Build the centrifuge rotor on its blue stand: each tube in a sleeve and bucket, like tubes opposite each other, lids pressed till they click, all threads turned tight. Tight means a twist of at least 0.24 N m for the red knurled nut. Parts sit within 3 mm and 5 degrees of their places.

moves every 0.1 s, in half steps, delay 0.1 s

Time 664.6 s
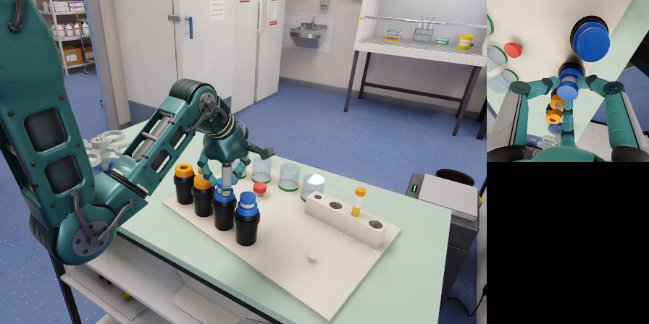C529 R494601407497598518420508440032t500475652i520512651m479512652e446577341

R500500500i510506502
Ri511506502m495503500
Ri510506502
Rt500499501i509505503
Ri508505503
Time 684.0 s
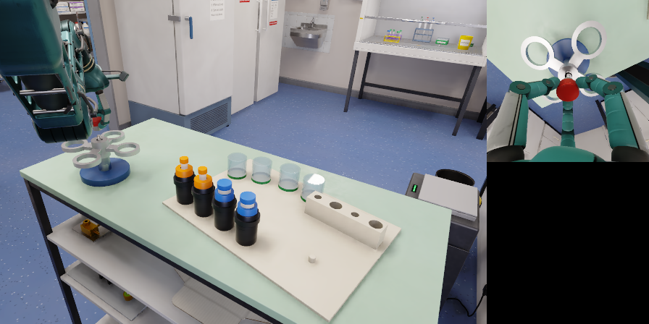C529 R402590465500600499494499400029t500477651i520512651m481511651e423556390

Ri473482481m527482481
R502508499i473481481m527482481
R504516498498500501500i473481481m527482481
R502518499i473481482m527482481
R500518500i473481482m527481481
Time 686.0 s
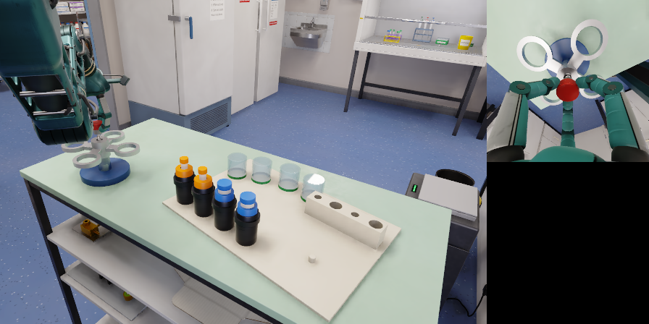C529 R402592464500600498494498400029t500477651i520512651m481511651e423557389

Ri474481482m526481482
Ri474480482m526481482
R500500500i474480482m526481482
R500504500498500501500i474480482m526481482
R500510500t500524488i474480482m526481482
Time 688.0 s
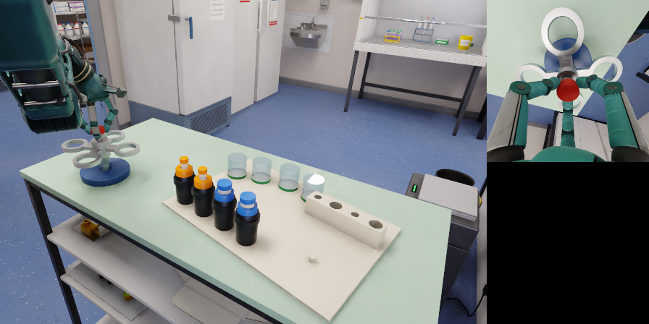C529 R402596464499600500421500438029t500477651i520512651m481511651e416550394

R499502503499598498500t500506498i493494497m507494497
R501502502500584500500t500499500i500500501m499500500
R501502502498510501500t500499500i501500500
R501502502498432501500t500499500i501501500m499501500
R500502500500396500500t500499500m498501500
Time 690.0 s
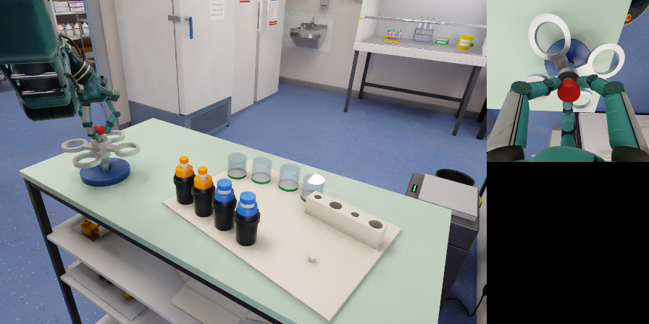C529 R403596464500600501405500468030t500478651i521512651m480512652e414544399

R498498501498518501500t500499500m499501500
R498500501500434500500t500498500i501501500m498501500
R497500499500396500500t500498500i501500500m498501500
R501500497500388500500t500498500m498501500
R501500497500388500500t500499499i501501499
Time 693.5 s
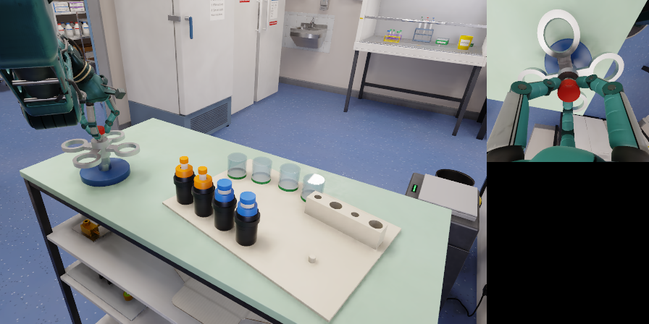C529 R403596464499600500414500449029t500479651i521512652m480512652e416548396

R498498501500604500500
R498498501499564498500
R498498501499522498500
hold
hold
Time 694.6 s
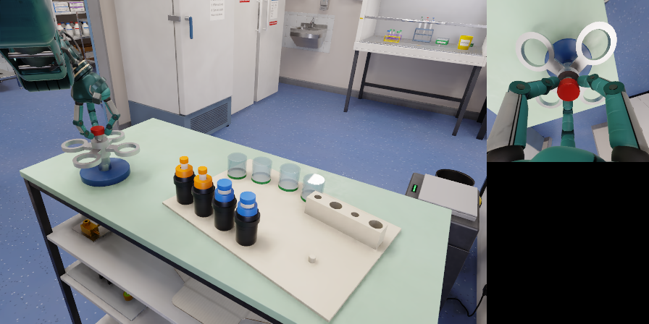C529 R403596464500600500400500496035t500475651i523513652m478513652e412537404

Rm498501500
Rt500499500i501501500
R500500500500476500500
R500500500499432503500
R501500497498400501500t500501500
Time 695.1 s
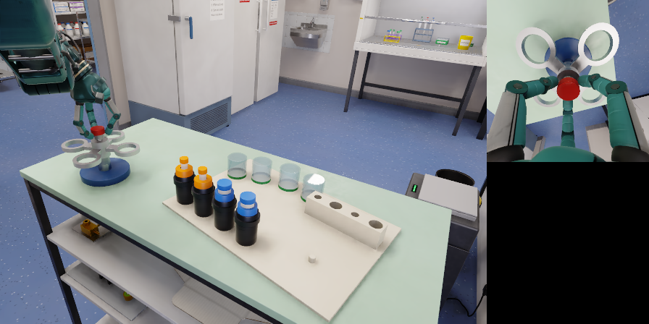C529 R402596465499600500404499472038t500473651i524514652m477513652e414542400

R503500496502392499500m498501500
R501500497502390499500t500500501
R502500499500390500500t500499501
R502500499500390500500t500502502i497498501m504498500
R503502501501390502500t500503501
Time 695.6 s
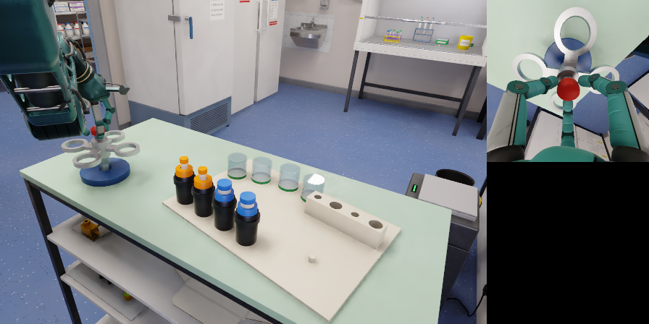C529 R402596464500600499475499403038t500474652i524514652m476514652e422557389

R503500501501414502500t500504500i497498500
R503498501503460501500t500504498i494497498m505497498
R502500499500516500500t500513494i482490491m517490491
R499502498498568501500t500517492i478487488m523487487
R499500498498600501500
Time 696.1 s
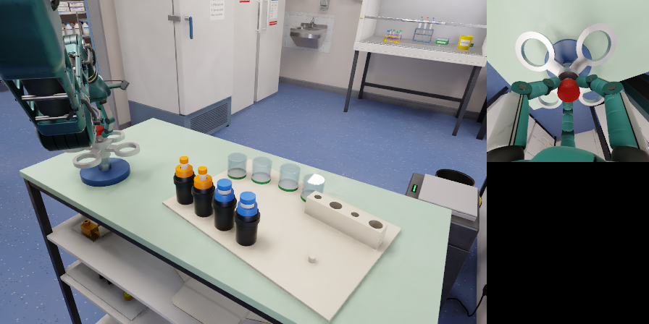C529 R402596464500600500491500400030t500478651i521512652m479512652e424558388

R499500498500610500500t500517492i477487487m523487487
R497500499499612498500t500520490i474485484m526485484
R497500499499612498500t500522488i471484481m529483481
R497500499499612498500t500512495i484491492m515491492
R496498502499612498500t500499500i500500501m500500501
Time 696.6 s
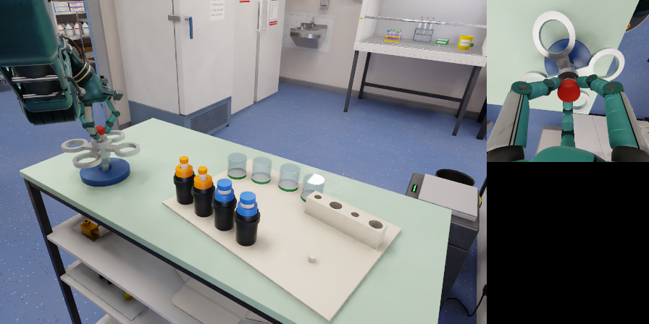C529 R403596464499600500409499458030t500478651i521512652m480512651e415546397

R498498501499562498500t500499500i501500500m499501500
R498500501500474500500t500499500i501501500m498501500
R497500499500412500500t500499499i501501499m498501499
R499500498500392500500t500498500m497502500
R502500499500390500500i501501499
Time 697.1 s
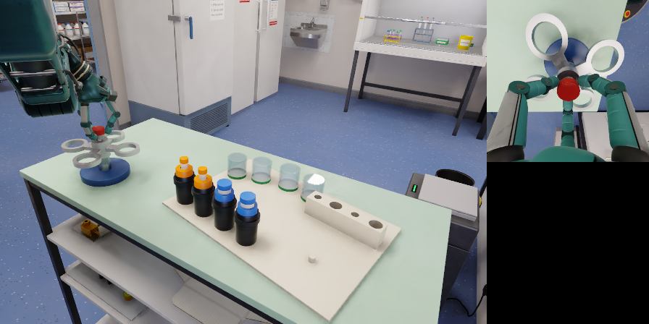C529 R402596464499600499423499436037t500474651i524514652m477513652e416550394

R502500499502388499500t500499500i501501500
R502500499502390499500t500503501i497499501m503498501
R502500499500392500500t500503501i498499501m503498501
R503500501500416500500t500503501i497498501m504498501
R503500501501460502500t500504499i495497498m505497498
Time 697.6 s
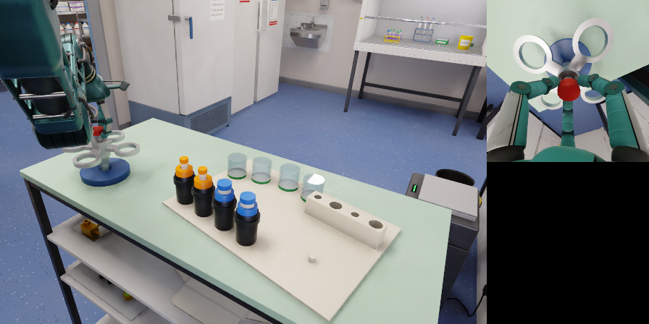C529 R402596464500600500509500400034t500476653i523513653m478513653e425558388

R502500499501514502500t500513494i482490491m517490491
R499502498500568500500t500519490i475486485m525486484
R500500500498600501500t500515493i481489490m520488489
R499498498500612500500i481489490
R499498498499612498500t500518491i476486486m524486485
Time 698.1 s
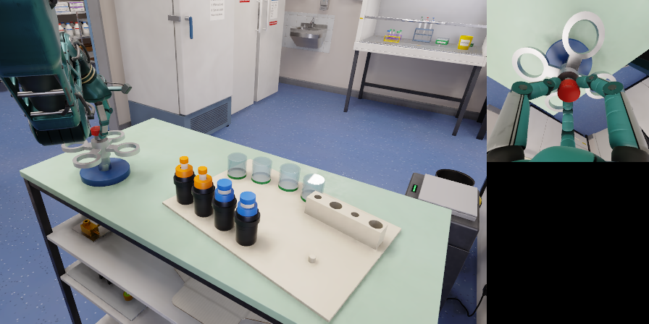C529 R403596464499600500452499413030t500478651i521512651m480512652e420555390

R497498499499612498500t500521489i473485483m527484482
R497498499499612498500t500511495i486492493m515491493
R496498502500612500500t500499500i500500501m500500501
R498498501499564498500t500499500i501500500m499501500
R496498502499474498500t500499500i501501500m498501500
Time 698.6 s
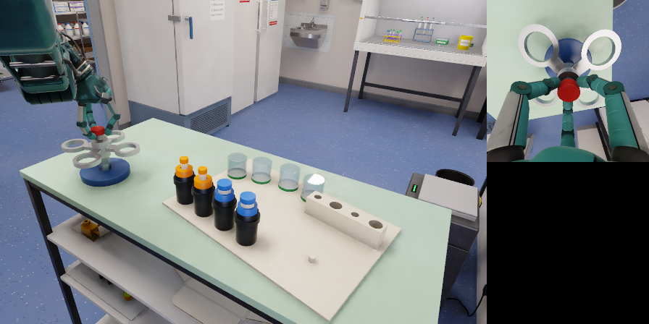C529 R403596464500600500401500484033t500476652i523513652m478512653e413540401

R496500502500412500500t500498500i501501499m498501499
R499500498500392500500t500498500i501501500m497501500
R503500496500390500500i502501499
R504500498500390500500t500499499
R502500499502390499500t500504501i497498501m503498501
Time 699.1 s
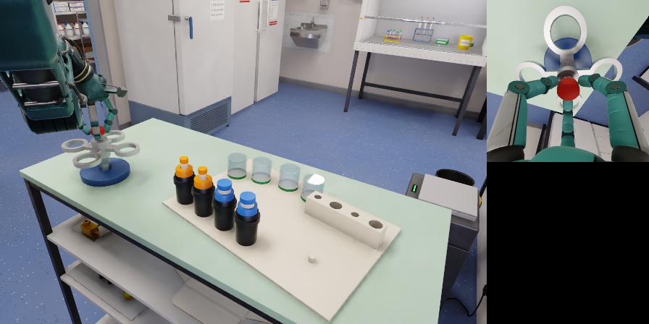C529 R402596464500600499456499410039t500473652i525514651m476514652e420555390

R503500501502390499500t500503500i498499501
R503500501501414502500t500504501i497498501m504498500
R503500501501458502500t500499500i496497500m503498500
R502500499500514500500t500504498i494496497m507496497
R501502497498568501500t500514494i482490491m519489490
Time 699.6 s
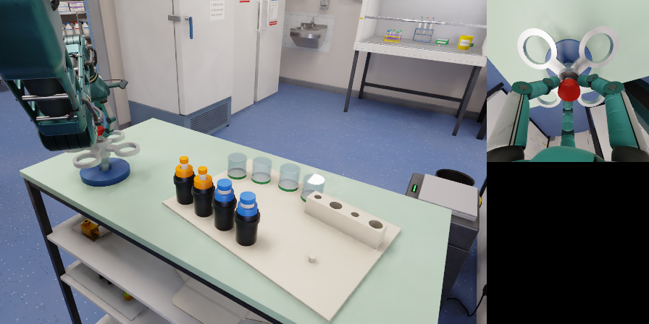C529 R402596464500600500507500400033t500476652i522513653m478513653e425559387

R499502498498602501500t500519491i477487486m526485485
R500500500499612498500t500516493i481489490m521488488
R500500500499612498500t500517492i479488488m523487487
R498500501499610498500t500519491i476486486m526485484
R498500501499610498500t500510496i487493494m514492494
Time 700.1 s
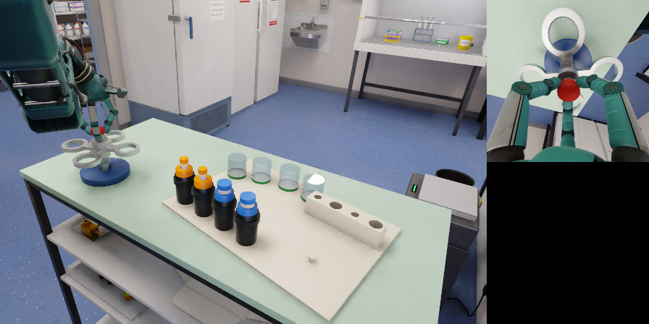C529 R403596464499600500420499440030t500478651i521512651m480512652e416549395

R498498501499612498500t500499500i500500501m500500501
R498498501499562498500i501500500m499501500
R498500501500472500500t500499500i501501500m499501500
R497500499500410500500t500499499i501501499m498501499
R501500497500392500500t500498500m497502500
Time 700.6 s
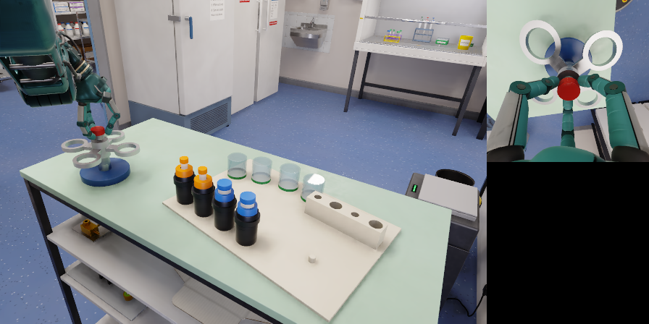C529 R402596465500600500412500453035t500475652i524514652m478512653e415547397

R501500497500390500500t500498500i502501500m497502500
R502500499500390500500t500498500i502501500
R503500501500390500500t500503501i497498501m504497500
R503500501500390500500i497498501
R501500502503416501500t500504500i496498500
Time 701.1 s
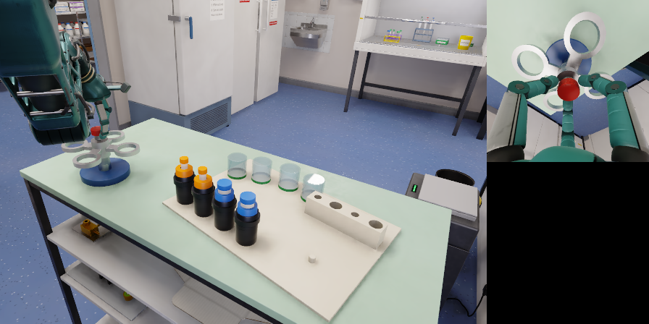C529 R402596464500600499496499400034t500475653i523513653m479512653e424558388

R503500501503458501500t500501499i498499499
R502500499500514500500t500510496i487492494m513493494
R501502497498568501500t500517492i477487488m523487487
R500502500498602501500m523487487
R500500500500612500500t500515494i481489490m520488489
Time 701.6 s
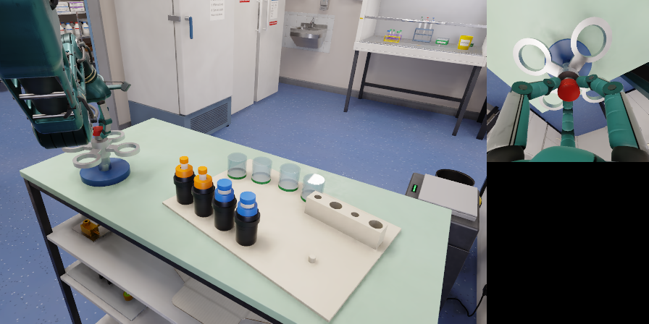C529 R402596464499600499471499404030t500478651i521512652m480512652e422556389

R499500498502612499500t500516493i479488488m522487487
R497500499499612498500t500518491i476486486m524486485
R497500499497610499500m525485485
R497500499499610498500
R498498501499586498500t500519491i475486486m525485485
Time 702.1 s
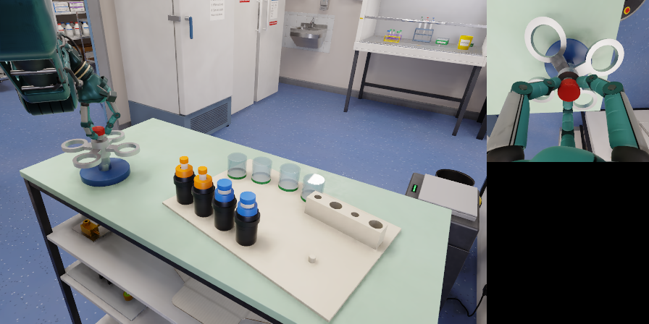C529 R403596464500600500403500477029t500478651i521512652m480511652e414542400

R498498501499544498500i475485485m525485484
R498498501500512500500
hold
hold
R496500502t500510496i487492494m514492494
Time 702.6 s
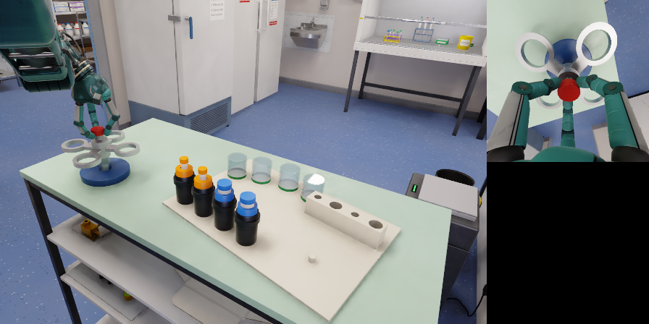C529 R403596464500600500400500496029t500479651i521512652m480511652e413537403

R496500502500492500500t500499500i499500500m501500500
R496502502501454502500i501500500m499500500
R496502500501412502500t500499500i501500500m499501500
R499502498500392500500t500499500i501500500m498501500
R502502499499388498500t500499500i502501500m497502500
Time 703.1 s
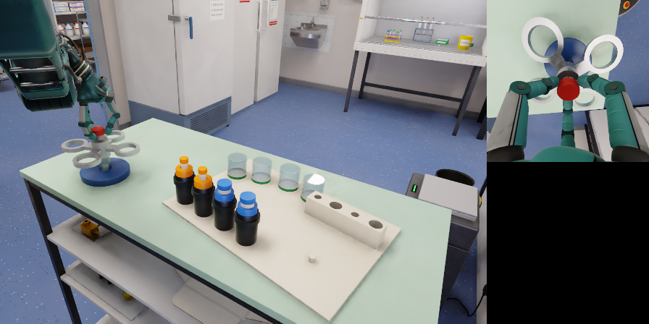C529 R402596464499600500417499444035t500475652i523513652m479512652e416548396

R502502499500390500500t500498499i503502500
R500500500503390501500t500499500i498499500m503498500
R502500499503390501500i496498500
R502500499500396500500t500499501
R503500501500436500500t500503499i495497498m505497498
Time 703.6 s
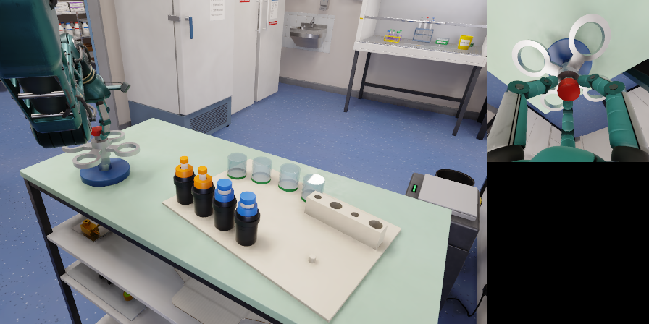C529 R402596464500600500504500400035t500473652i523513653m479512653e424558388

R503500501501486502500t500514494i483490491m518490490
R503502501501544502500t500523489i472484482m529483481
R501500502500588500500t500523489i469482480m532482478
R500500500499606498500
R500500500500610500500t500521489
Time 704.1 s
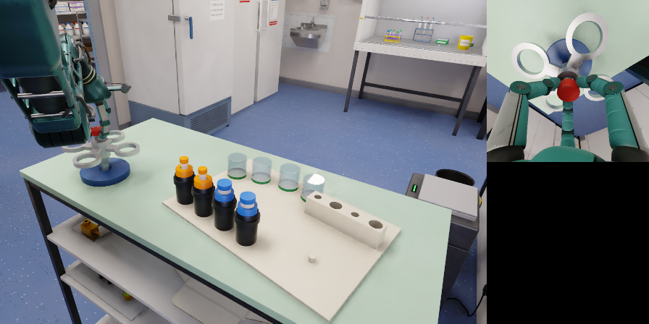C529 R402597464500600500460500408029t500478651i521512651m481511652e421556389

R500500500500610500500
R500498500499612498500t500516492i477487487m524486486
R498498501497612499500t500506498i492495497m509495496
R500498500497596499500t500499500i501500500m499500500
R500498500500516500500t500499500
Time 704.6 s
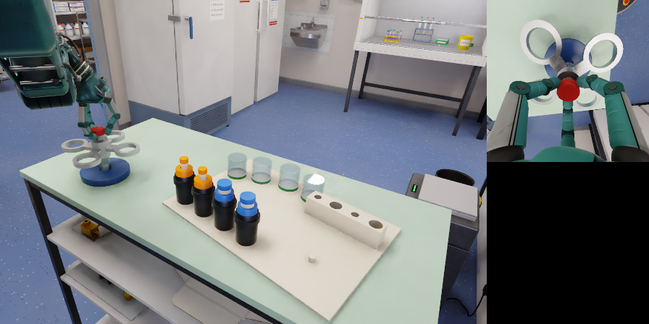C529 R403597464500600500401500484032t500476651i522513652m480512652e413540402

R498500501500434500500t500498500i501501500m499501500
R499500498500396500500t500498500m498501500
R501500497500390500500i501500500
R502500499500390500500
R503500501500390500500t500500501i499499500m502499500
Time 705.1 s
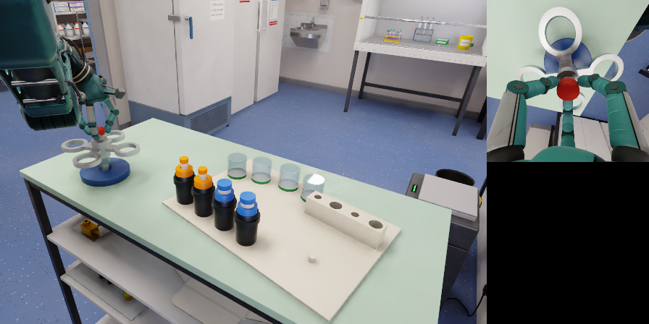C529 R402596464500600499447499415037t500474651i524514652m478513652e419554391

R503502501500390500500t500502501i497498500m503498500
R502502499501398502500
R502500499503436501500t500504500i501500500m499500500
R503500501501484502500t500504499i494497498m507496498
R502500499498542501500t500513494i481489491m520489490
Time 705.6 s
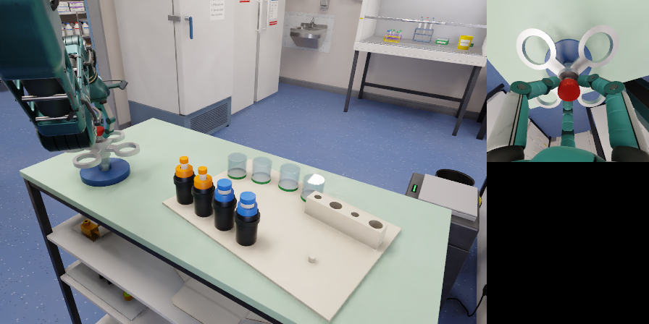C529 R402596464500600500512500401033t500477652i523513652m478512653e425559387

R500500500498588501500t500521488i471483482m530482480
R500500500500608500500t500523488i470483481m532482478
R500500500499610498500i471483481m531482479
R500498500499612498500m531482479
R498498501499612498500t500517492i477487487m524486486
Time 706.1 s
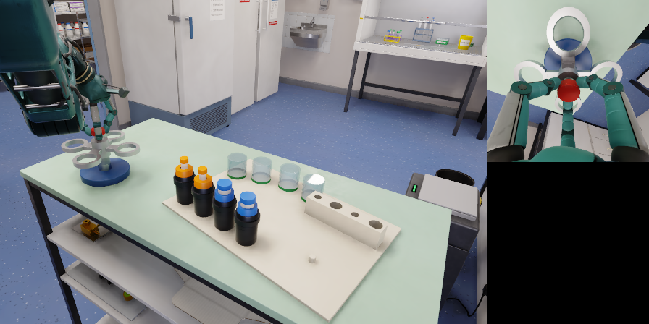C529 R403597464499600500427499432029t500478651i521512651m480511652e417551394

R498498501499610498500t500506498i492495497m509495497
R498498501502594499500t500499500i500500501m499500500
R498498501500518500500t500499500i501500500
R498500501498436501500t500499499i501501499m499501499
R497500499500396500500t500498500i501501499m498501500
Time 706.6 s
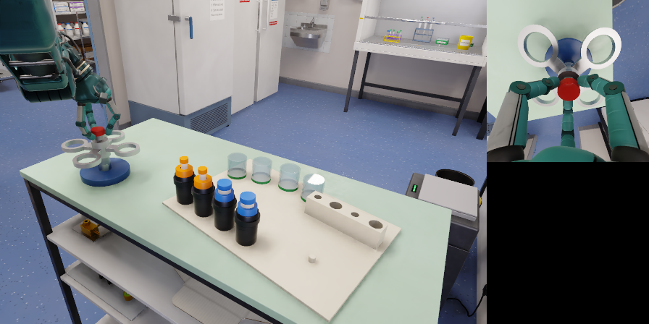C529 R402597465499600500407499463034t500475651i524514652m479512652e414544399

R501500497500388500500t500498499m497502500
R501500497500390500500m498501500
R502502499502390499500t500500501i499500500m502499500
R503502501500390500500t500501502i497498501m503498501
R503500501501398502500
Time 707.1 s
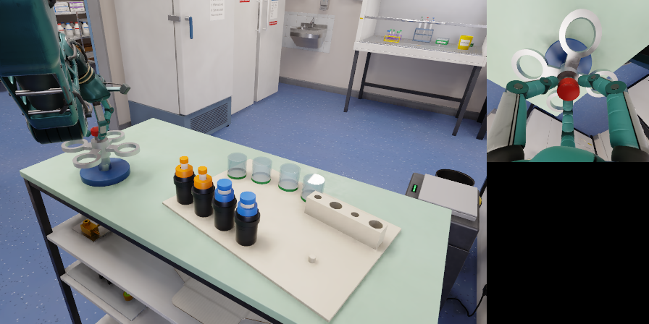C529 R402597464501600499486499401036t500474652i523513652m478512652e423557388

R503500501501436502500t500504500i497498500m503498500
R502500499501486502500t500503499i496498498m505497498
R500502500500544500500t500510496i487492494m515491493
R500502500500588500500t500516492i478487488m523487486
R500500500500606500500t500519490i475485485m527485483
